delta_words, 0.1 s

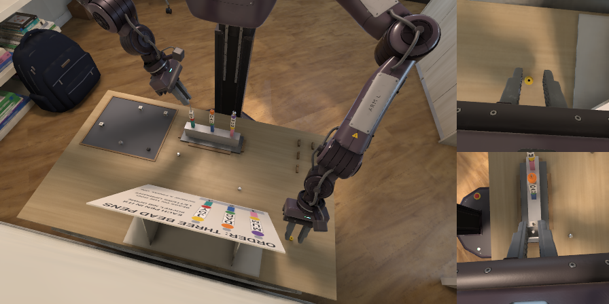R -108 522 499, 49 87 -9, -18 0 -98, 13. L 232 669 108, -11 87 -49, -97 0 22, 28. Base. Camera 786, 5 86 50, 100 -5 0

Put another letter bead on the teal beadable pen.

R right 2 down 1 close 13 L right 0 B500500500
